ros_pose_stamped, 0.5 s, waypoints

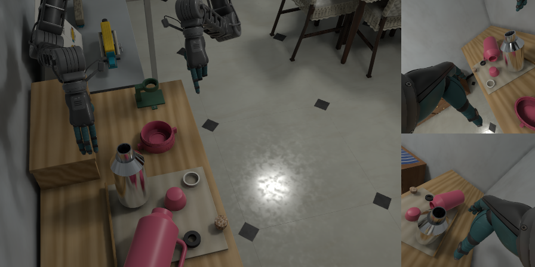R 679 -243 344, 0 0 -100, 100 0 0, 96, tips 15 -12 123, 21 106 124, 4 106 125, -13 107 122. L 517 102 346, 0 0 -100, -100 0 0, 72, tips 15 12 123, 15 -105 124, 6 -44 75, -10 -40 66. Base. Camera 1530 -132 1263, -64 16 -75, 25 97 0
right_pose: {position: {x: 0.6795, y: -0.2427, z: 0.3437}, orientation: {x: -0.707, y: -0.707, z: 0.000, w: 0.000}}
right_gripper: {position: 0.0960}
right_thumb: {thumb_x: 0.0149, thumb_y: -0.0121, thumb_z: 0.1231}
right_index: {index_x: 0.0211, index_y: 0.1057, index_z: 0.1242}
right_middle: {middle_x: 0.0039, middle_y: 0.1063, middle_z: 0.1253}
right_ring: {ring_x: -0.0126, ring_y: 0.1067, ring_z: 0.1216}
left_pose: {position: {x: 0.5172, y: 0.1022, z: 0.3459}, orientation: {x: 0.707, y: -0.707, z: 0.000, w: 0.000}}
left_gripper: {position: 0.0719}
left_thumb: {thumb_x: 0.0151, thumb_y: 0.0123, thumb_z: 0.1230}
left_index: {index_x: 0.0154, index_y: -0.1053, index_z: 0.1238}
left_middle: {middle_x: 0.0059, middle_y: -0.0439, middle_z: 0.0747}
left_ring: {ring_x: -0.0098, ring_y: -0.0402, ring_z: 0.0660}
base: {forward: 0.0000, left: 0.0000, turn_left: 0.000}

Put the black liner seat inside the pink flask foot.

right_pose: {position: {x: 0.6814, y: -0.2422, z: 0.3446}, orientation: {x: -0.707, y: -0.707, z: 0.000, w: 0.000}}
right_thumb: {thumb_x: 0.0149, thumb_y: -0.0120, thumb_z: 0.1231}
left_pose: {position: {x: 0.5193, y: 0.1017, z: 0.3465}, orientation: {x: 0.707, y: -0.707, z: 0.000, w: 0.000}}
left_gripper: {position: 0.0714}
left_thumb: {thumb_x: 0.0150, thumb_y: 0.0120, thumb_z: 0.1231}
left_index: {index_x: 0.0155, index_y: -0.1056, index_z: 0.1242}
left_middle: {middle_x: 0.0059, middle_y: -0.0435, middle_z: 0.0753}
left_ring: {ring_x: -0.0098, ring_y: -0.0404, ring_z: 0.0659}
base: {forward: 0.1434, left: -0.0001, turn_left: -0.003}
